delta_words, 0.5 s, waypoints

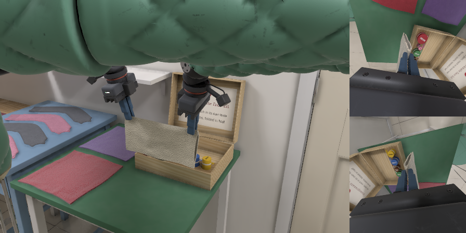R 52 335 761, -3 97 25, -46 21 -87, 6. L -141 335 864, 22 97 12, 45 -21 87, 4. Base. Camera 1337, 0 37 93, 100 -1 0

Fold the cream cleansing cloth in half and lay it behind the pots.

R right 13 up 1 away 24 tipaway 1 open 1 L right 13 up 1 away 24 tipaway 1 close 3 B500500500
